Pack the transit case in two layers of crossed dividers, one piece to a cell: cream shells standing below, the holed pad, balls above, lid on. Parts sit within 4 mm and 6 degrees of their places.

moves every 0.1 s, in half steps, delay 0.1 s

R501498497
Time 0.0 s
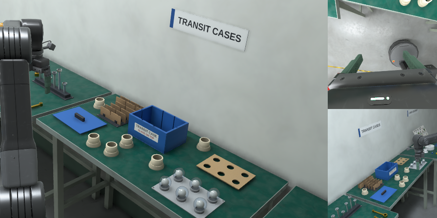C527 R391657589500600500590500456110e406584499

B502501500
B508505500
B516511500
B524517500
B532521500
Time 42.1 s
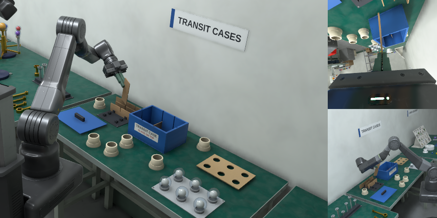C527 R473679672552557436583483553002e416606633

R559484443544540503500
R559494443543538501500
R559502443542538503500
R560508446543538504500
R560512446544540503500
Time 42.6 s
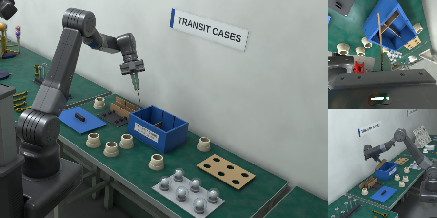C527 R489677657528582450596473510002e427594616

R561514447543540501500
R560518448543538501500
R562522450544538503500
R562524450544538503500
R560526451542538503500
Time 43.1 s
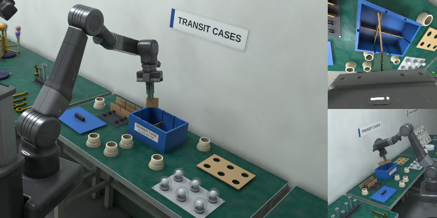C527 R506682643513597479591480464002e436587600

R555526455540536502500
R550526461537534502500
R537524471527526501500
R522520482518518500500
R508512491510508500500
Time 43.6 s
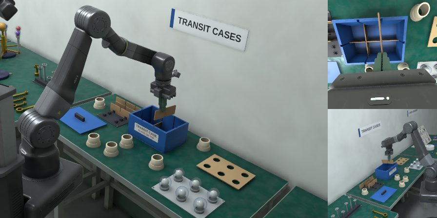C527 R519690633509599508577498436002e444585589

hold
R498498499500500500500
hold
hold
R494506501
R492514501
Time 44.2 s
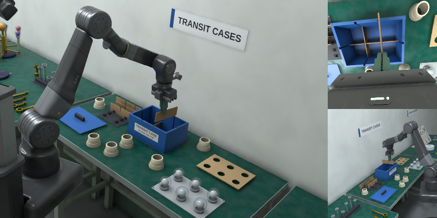C527 R520691633509599510575500434002e445585588

R493516499
R497514497
R500510500
R502508504
R500506503503500497500
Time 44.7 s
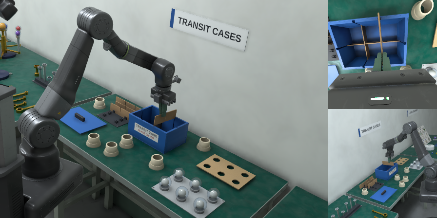C527 R519695633508599510575500434002e446586590

R498510499505500494500
R497516497508500494500
R497524497508500494500
R497536497
R498546499
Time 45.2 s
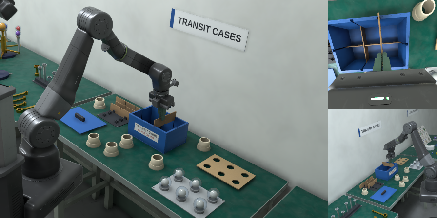C527 R519700633513598515575500434002e446586589

R498548499
R497544500501500498500
R497540500
R498538499
R498540499
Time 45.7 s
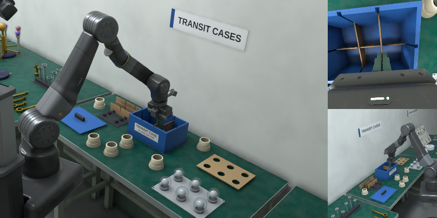C527 R519712633513598516575500434002e451590594

R498540499
R498532499
R498522499
hold
hold
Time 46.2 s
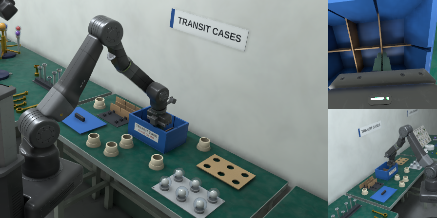C527 R519721633513598515575500434002e455594597

hold
hold
hold
R494500501
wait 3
R496500499502500501512
hold
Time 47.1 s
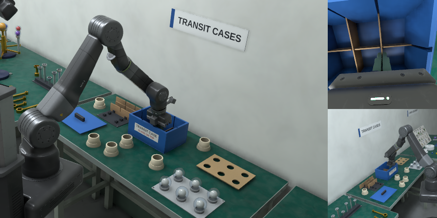C527 R519721633514598515575500434002e455594597

hold
hold
hold
hold
R498482499
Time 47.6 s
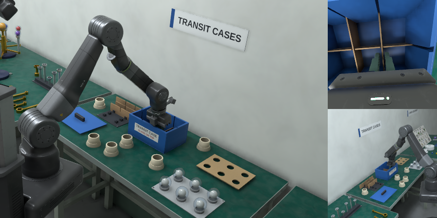C527 R519721633513598516575501434014e455594597

R498454499
R498424499
R497406497500502500500
R479408491499512502500
R448430476496526505500
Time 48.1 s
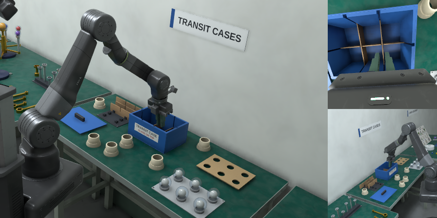C527 R518704633513598516574501433014e449588592

R419462460495536509508
R405494451494538511500
R401516450494540511500
R400526452495540509500
R401530450495538509500
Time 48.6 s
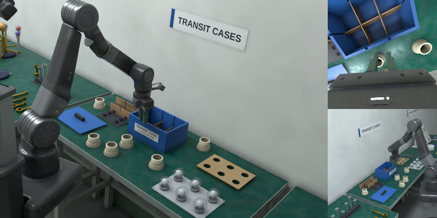C527 R496700622509599507548502412022e434579583

R403534452496538512500
R407538453496538512500
R412538456495536509500
R425532462497530507500
R445524473498524506500
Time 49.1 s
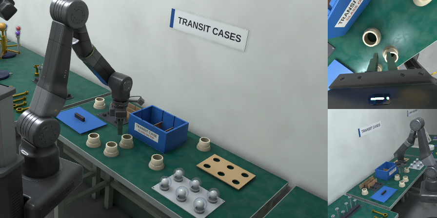C527 R472710609502600501515501401022e426576579

R467516483499514504500
R485506493
hold
hold
hold
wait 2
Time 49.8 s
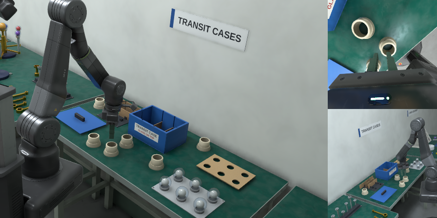C527 R466712607500600500507500400022e424575579

R500500500
hold
R500500500
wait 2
R500516500
R502534501498502499500
R502542501
